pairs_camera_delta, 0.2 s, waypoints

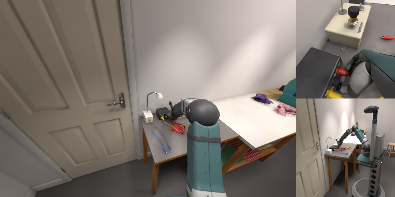R 179 182 905, -57 39 72, 82 29 49, 9, tips 18 29 107, 18 65 108, 6 43 71. Base. Camera 664, 0 -84 -54

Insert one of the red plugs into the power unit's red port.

position x=+2 y=-1 z=-4 thumb thumb_x=+0 thumb_y=+0 thumb_z=+0 index index_x=+0 index_y=+0 index_z=+0 middle middle_x=+0 middle_y=+0 middle_z=+3 | base forward=+0 left=+0 turn_left=+0.0
